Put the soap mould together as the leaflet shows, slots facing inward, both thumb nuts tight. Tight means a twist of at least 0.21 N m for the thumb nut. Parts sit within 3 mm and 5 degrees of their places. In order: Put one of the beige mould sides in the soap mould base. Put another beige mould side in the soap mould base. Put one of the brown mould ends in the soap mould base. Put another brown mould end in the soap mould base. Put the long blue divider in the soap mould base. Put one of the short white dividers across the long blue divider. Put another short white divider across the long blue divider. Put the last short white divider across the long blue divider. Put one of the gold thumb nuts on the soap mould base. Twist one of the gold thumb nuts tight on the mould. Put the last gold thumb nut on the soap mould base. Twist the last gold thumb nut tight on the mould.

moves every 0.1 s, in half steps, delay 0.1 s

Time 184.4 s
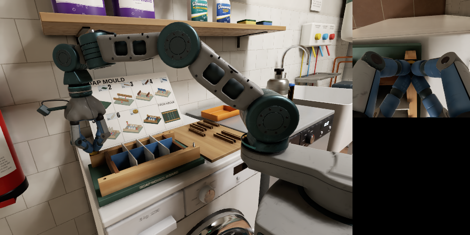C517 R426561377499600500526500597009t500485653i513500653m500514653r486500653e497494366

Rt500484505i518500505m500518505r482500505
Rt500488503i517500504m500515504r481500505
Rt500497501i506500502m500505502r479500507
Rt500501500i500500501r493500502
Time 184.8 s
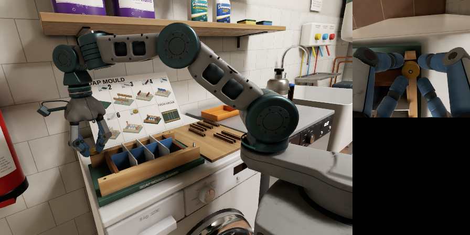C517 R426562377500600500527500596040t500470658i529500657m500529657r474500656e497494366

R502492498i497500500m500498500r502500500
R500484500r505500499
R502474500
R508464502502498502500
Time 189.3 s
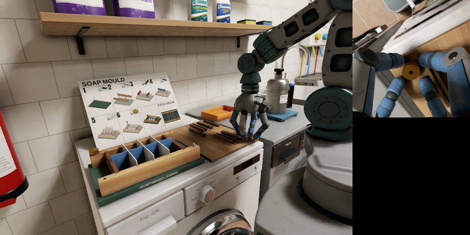C517 R559574414500600500424500565038t500472658i529500658m500529658r472500658e598470367

hold
Rm500499500
hold
Ri499500500
hold
R500502500
Rm500499499
R500504500500498500500
hold
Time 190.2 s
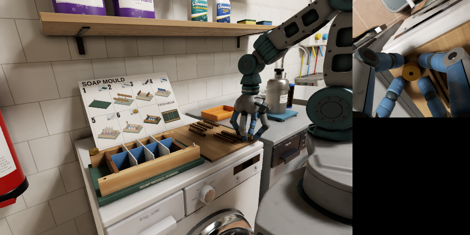C517 R559575414500600500424500565038t500472658i528500658m500529658r472500658e598471367

R500502500500500500500
Ri501500500m500501501
Rt500505500i495500500m500496501r505500500
hold
Rt500505500m500495500r505500500
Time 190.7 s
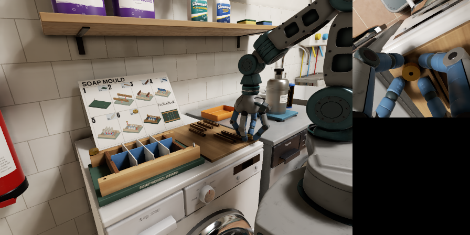C517 R559575414500600500424500565034t500474658i528500658m500527658r472500658e598471367

Rt500498500i494500500m500495500r506500500
Rt500510496i485500493m500485493r516500493
Rt500515493i478500489m500478489r523500489
R498496498500498500500i481500490m500481490
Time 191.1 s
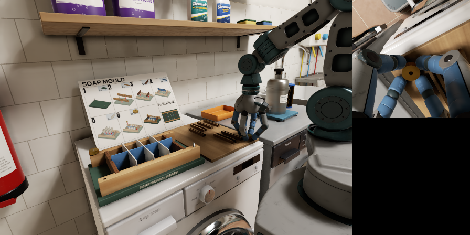C517 R559575414500600500424500565023t500478657i520500657m500520657r478500657e598471367

R496484496500494500500t500512494i483500491m500483491r518500491
R492468495500486500500i484500491r517500491
R485452491500474500500t500511495i484500492m500484492
R479440487500464500500
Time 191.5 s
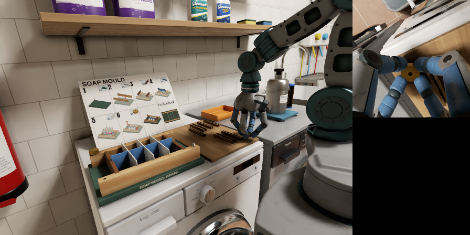C517 R558570413500600500419500558022t500479656i520500656m500519656r479500657e601471364

R473436484498456500500
R467442482498446500500
R463454478500438500500
R460470474500430500500
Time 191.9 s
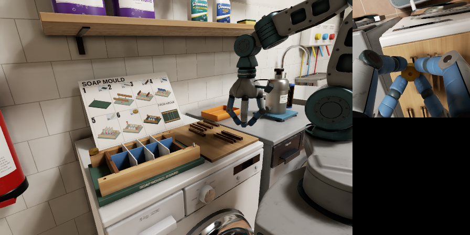C517 R553558410500600500405500531022t500479656i520500656m500519656r479500657e603471362

R456488473500424500500
R454498473498420500500
R450500469498416500500
R448500467500414500500
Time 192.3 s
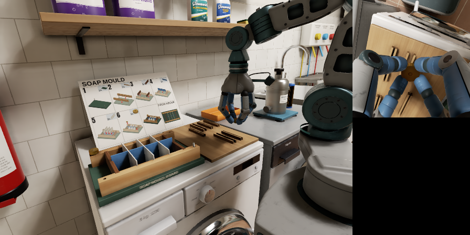C517 R543554404500600500403500476022t500479656i520500656m500519656r479500657e601471364

R448500467500412500500
R448500467500410500500
R448500467500408500500
R446500467500408502500
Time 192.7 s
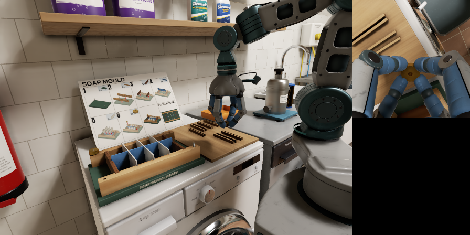C517 R531555396500600500445500416022t500479656i520500656m500519656r479500657e594471369

R448500467500410502500
R450500467500412500500
R452498469500414500500
R454500471500420500500
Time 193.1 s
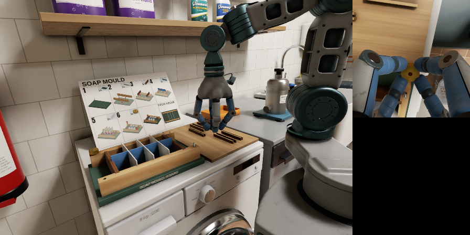C517 R519555389501600500509500400022t500479656i520500656m500519656r479500657e586471372

R456500473500424502500
R460500474500430502500
R465498478500438500500
R469500480500446500500
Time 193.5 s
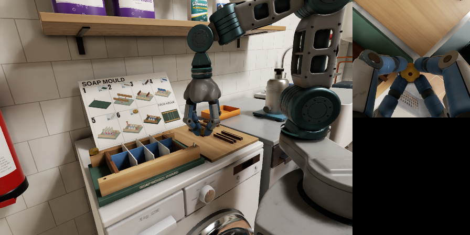C517 R510554383500600500560500420022t500479656i520500656m500519656r479500657e578471373

R473502484500454500500
R479506487500464502500
R485510491500474502500
R492514495500484500500
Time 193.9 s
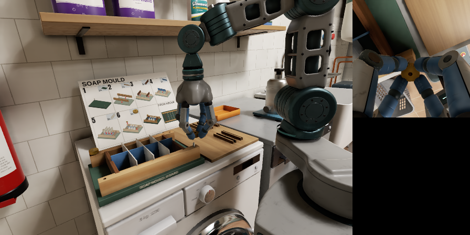C517 R505555380500600500581500441022t500479656i520500656m500519656r479500657e574471373

R496512496500492500500
R500508500
R500504500t500512495i484501492m500483491r517501492
R500502500i484501492r517501492
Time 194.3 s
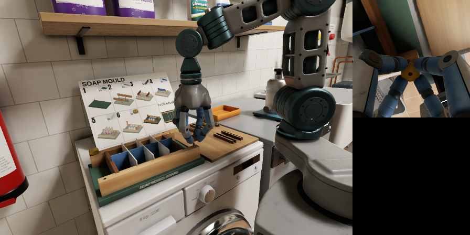C517 R504558379500600500585500448022t500479656i520500656m500519656r479500657e573471373

Ri484501492r517501492
Ri485501492r517501491
R502500500500494500500i485501493m501484492r516501492
R502500500500482500500i486501493r516501492
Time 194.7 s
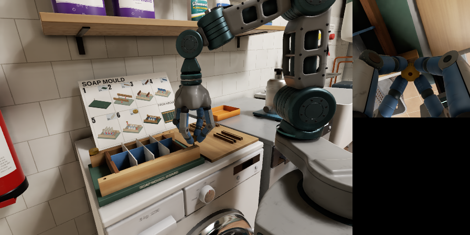C517 R504558379500600500586500448022t500479657i520500656m500519656r479500657e573471373

R502502500500480500500t500511495i486501493m501485492r515501492
R500506500500488500500i486501493r515502492
R500512500i486502493m501485492r515502493
R500516500i486502493m501485492r515502493
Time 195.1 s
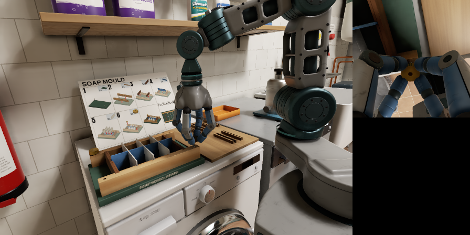C517 R504559379500600500591500458022t500479657i520500656m500519656r479500657e572471373

R500516500i486502493r515502493
R500514500i486502493m501485492r515502493
R502510500i486502493m501485492r515502493
Ri486502493m501484492r515502493
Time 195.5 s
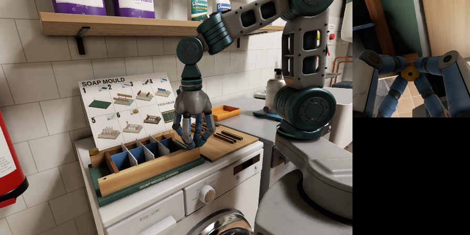C517 R504562379500600500591500458022t500479657i520500656m500519656r479500657e572471373

Rt500512494i485502492m501484492r516502492
Ri485502492m501484492r516502492
Ri485502492m501484492r516502492
R502504498500514498500t500513494i484502492m501483491r517502492
R500504498500536498500t500514494i483502491m501482490r518502491
R500506498500566500500t500514493i482502490r519502490
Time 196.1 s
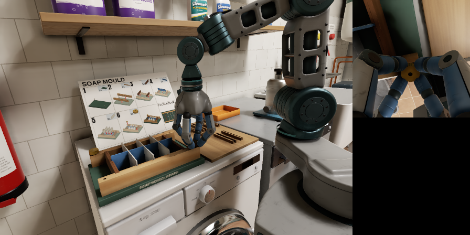C517 R504562379500600500587500451022t500479656i520500656m500519656r479500657e571471373

R502504498500594500500i482502491m501481490r519502491
R500504500498612500500i482502491m501481490r519502491
R500506500498618500500i482502490m501481489r519502490
R500504500500618498500t500514493i482502490m501481489r519502490
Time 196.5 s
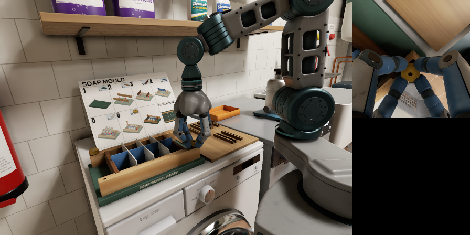C517 R504562379500600500545500411021t500479656i520500656m500519656r479500657e572471373

R500504500500618498500i482502490m501480489r520502490
R500506500500620500500t500515493i481502490m501480489r520502489
R502504500500620500500i481502490m501479489r520502489
R502504500498618498500i481502490m501479489r521502489
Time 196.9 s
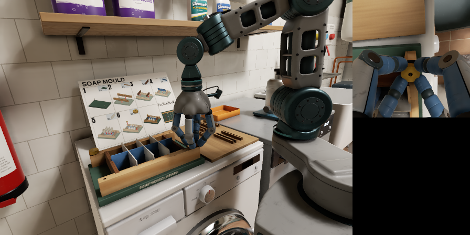C517 R504562379499600500450500413021t500479656i520500656m500519656r479500657e571471373

R502506500498618498500i481502490m501479489r521502489
R502506500500618500500i481502490m501479489r520502489e500504506
R502504500500618500500i481502490m501479489r520502489
R504504500498618500500i481502490m501480489r520502490
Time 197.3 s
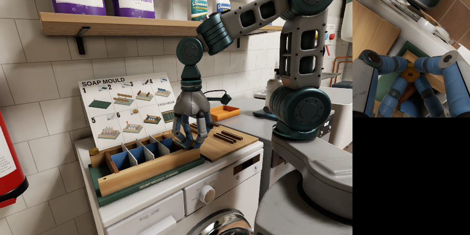C517 R504562379499600501402499482021t500479656i520500656m500520656r479500656e571471373

R502506500498618498500i481502490m501480488r520502489
R504506500498618500500i482503491m501479489r520503490
R504506500500618500500t500514493i482503490m501480489r519503490
R504504500500618498500i482503490m501480489r520503490
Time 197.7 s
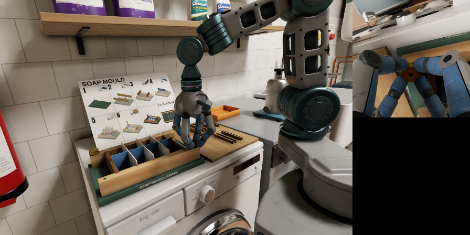C517 R504562379499600500416499555021t500479656i520500656m500520656r479500656e572471373

R504504498498620500500i482503490m501480489r519503490
R504506498498620500500i481503490m501479488r520503489
R504506498500618500500i481503490m501479488r520503489
R504506498500616498500i481503490m501479488r520503490
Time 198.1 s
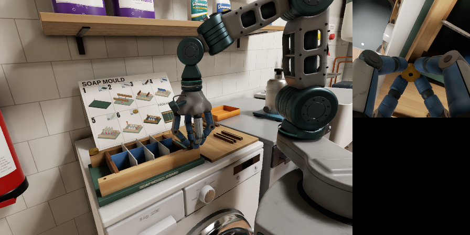C517 R504562379499600500500500600021t500479656i520500656m500520656r479500656e571471373

R504504498500618500500i480503489m501479488r520503489
R504504498498618500500t500515493i480503489m501478488r520503489
R502506498498618500500i480503489m501479488r520503489
R502506496500604498500i480503489m501478488r520503490
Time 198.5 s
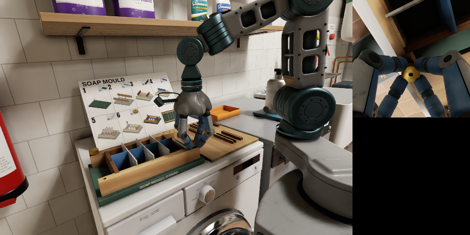C517 R504562379499600500569500572021t500479656i520500656m500520656r479500656e571471373

R502504496500582498500i480503489m501479488r520503490
R502504498500552500500i480503489m501479488r520503490
R502504498500524500500i480503489m501479488r519503490
Ri480503490m501479489r519503490
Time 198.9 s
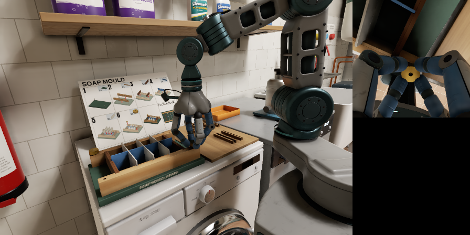C517 R504562379500600500598500518021t500479656i520500656m500519656r479500656e571471373

Rt500515493i481503490m501479489r519503490
Ri481503490m501479489r519503490
Rt500507497i490502496m501489495r510502496
Rt500500499i499500500m500500499r499500500
Rt500498500i502500500m500502500r498500500
Rt500496500i504500500m500504500r496500500
Rt500496500i504500499m500504500r496500500
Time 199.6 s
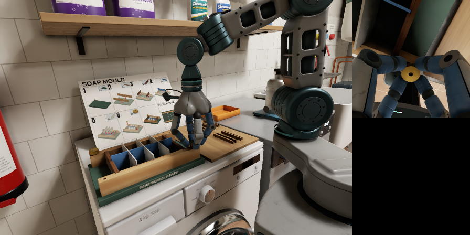C517 R504562379500600500599500517026t500476656i523500657m500522656r477500657e571471373

R500502498
Rt500499500
R500500500t500499500i502500500m500502500r498500500
R500496500500486500500t500499501r499500500
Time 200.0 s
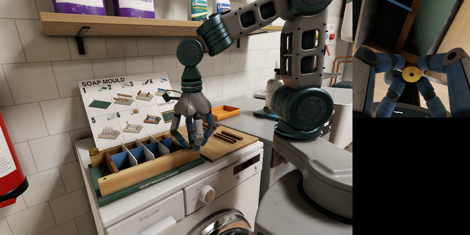C517 R504563379500600500598500517032t500474656i525500656m500525656r474500657e571471373

R500488500500464500500
R500486500500436500500t500499501i502500501m500502501r499500500
R500492502500406500500t500499500m500502501
R500498502500388500500t500499500i502500501m500503501r498500500
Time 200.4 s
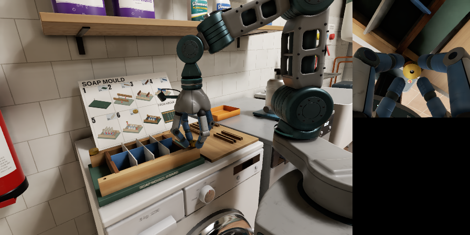C517 R504561379500600500586500551035t500473657i527500656m500526656r473500657e572470373

R500500500500384500500r499500501
R500500500500384500500r499500501
R500500500500384500500t500499500
R500500500500384500500
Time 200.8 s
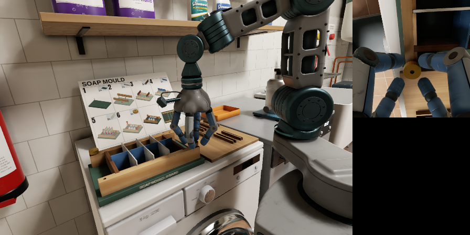C517 R504561379500600500518500598038t500472657i528500657m500529657r471500658e572470373

R500500500500382500500
R500500500500382500500
R500500500500384500500
R500500500502384500500
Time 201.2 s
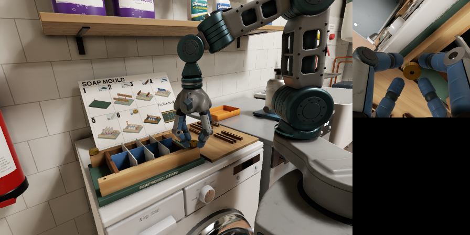C517 R504560379499600500436500576039t500471657i528500657m500529657r471500658e572470373

R500500500502384500500
R500500500500384500500
R500500500500384498500
R500500500500382500500
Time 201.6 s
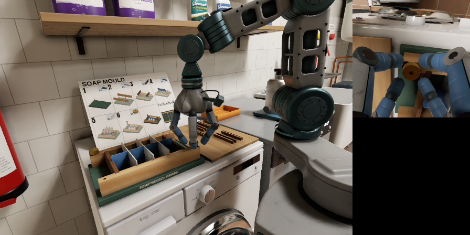C517 R504560379499600499400499500039t500471657i528500657m500529657r471500658e572470373

R500500500500382500500
R500500500502384500500
R500500500502384500500
R500500498500384500500
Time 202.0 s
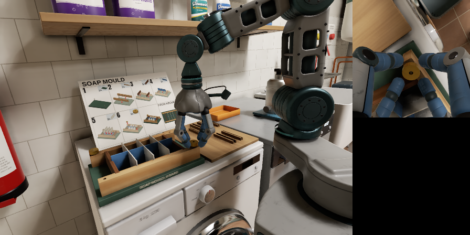C517 R504561379500600500444500417039t500471657i528500657m500529657r471500658e572471373

R500500500500384500500
R500500500500384500500
R500500500500382500500
R500500500500382500500
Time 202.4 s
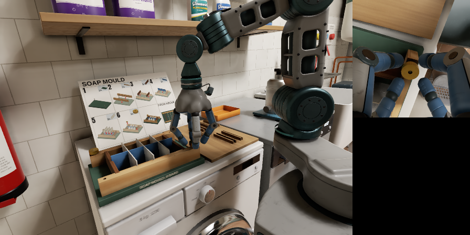C517 R504561379500600499517499401039t500471657i528500657m500529657r471500658e572471373

R500502500500384500500
R500504500500398502500
R500506500500420502500
R500504500502448500500
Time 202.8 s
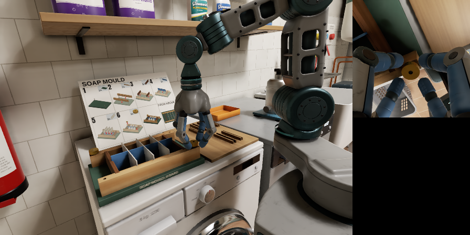C517 R504561379500600500583499444039t500471657i528500657m500529657r471500658e571471373

R500502500502478500500
hold
hold
R500500500500500500500
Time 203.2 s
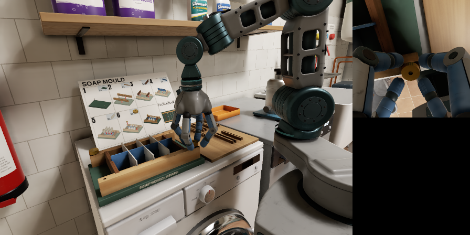C517 R504562379500600500591500458039t500471657i528500657m500529657r471500658e571471373

hold
hold
Rt500504500i496500500m500496500r506500499
Rr506500499
Ri496500500m500496500r505500500
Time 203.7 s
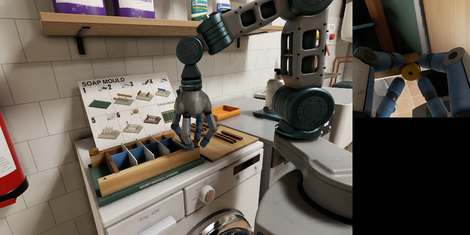C517 R504562379500600500591500458034t500474657i526500657m500526657r475500657e571471373

Rt500504500i496500500m500496500r504500500
Rt500504500i496500500m500496500
Rt500504500m500496500
Rt500506497i490500495m500490495r511500495
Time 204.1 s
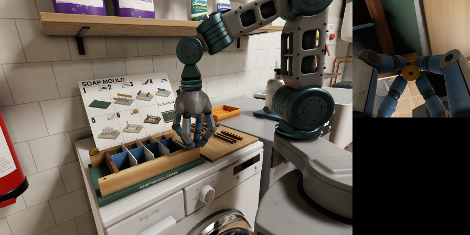C517 R504562379500600500591500458026t500477657i523500657m500522657r478500657e571471373

Rt500512493i481500489m500482490r521500489
R500500500500514500500t500513493i479500488m500481489r522500488
R500498500500536500500t500512494i482500490m500484491r520500489
R500498500500566500500t500513494i479500489m500481490r522500488
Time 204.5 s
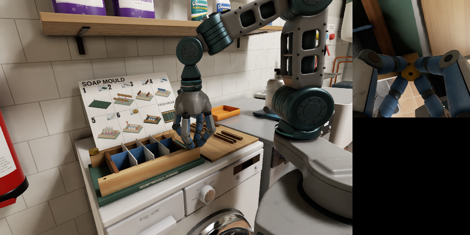C517 R504562379500600500587500451022t500478656i520500656m500520656r479500656e571471373

R500498500500594500500t500515493i477500487m500479488r525500486
R502498500500610500500t500515492i476500486m500478487r526500485
R502498500500616500500
R502498500500618500500
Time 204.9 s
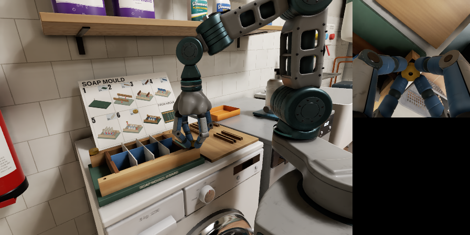C517 R504562379500600500535500406022t500479656i520500656m500519656r480500656e571470373

R502498500500618500500e504506504
R502498500500618500500
R504498500500616500500t500516492i475500485m500477486r527500484
R502498500498616500500
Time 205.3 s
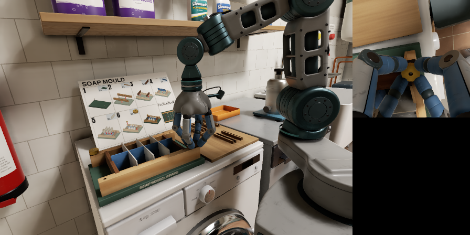C517 R504562379500600500450500413022t500479656i520500656m500519656r480500656e571471373

R502498500498618500500
R502498500500618500500
R502498500500616498500
R504498500498616500500
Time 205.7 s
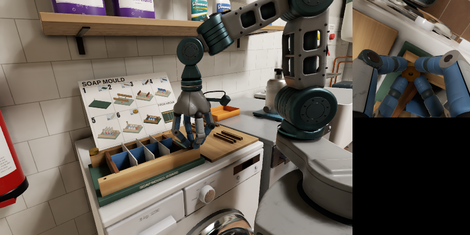C517 R504562379499600500401500483021t500479656i520500656m500519656r480500656e572471373

R504498498498616500500
R504498498500616500500
R502498498500616498500
R502498498498618500500
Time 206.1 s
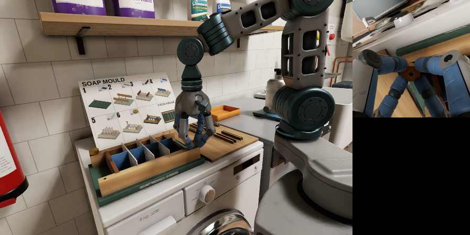C517 R504562379500600500431499572021t500479656i520500656m500520656r480500656e571471373

R502498498498618500500
R502498498500616500500
R502498498500616500500
R502498498500616500500
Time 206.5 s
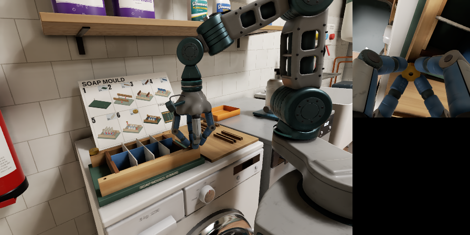C517 R504562379500600500511500599021t500479656i520500656m500520656r480500656e571471373

R502498498500616500500
R500498498500618500500t500515492m499477487
R500498498500618500500
R500498498500604500500e502502506
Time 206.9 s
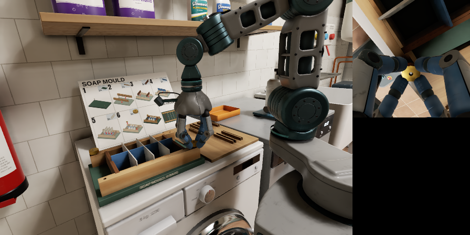C517 R504562379500600500583499555021t500479656i520500656m500519656r480500656e571471372

R500498498500580500500
R500498498500550502500
R500498498500522500500m499478487r527499483
Ri474499485m499477487r528499483
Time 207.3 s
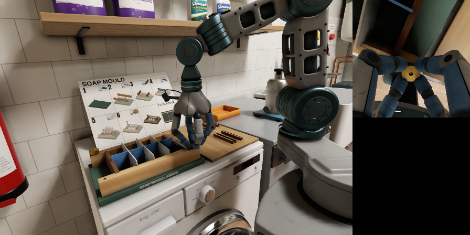C517 R504562379501600500599499517022t500479656i520500656m500519656r480500656e571471373

R500498500t500516492i474499485r528499483
Rr528499483
Rt500508496i486500493m500488494r515500492
Rt500499500i501500500m500499500r501500500
Rt500498500i502500500m500502500r498500500
Rt500496500i504500500m500504500r496500500
hold
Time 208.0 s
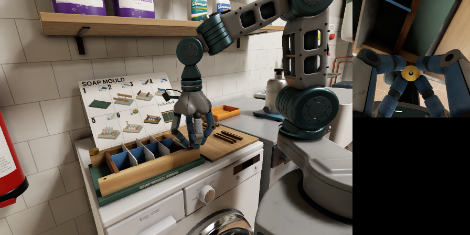C517 R504562379501600500598499517027t500476656i523500656m500522656r477500657e571471373

hold
Ri503500500m500503500r497500500
Rt500498501i503500501m500504501r496500501
R500496500500488500500i503500501m500504501
R498492500500464500500t500498501m500503501
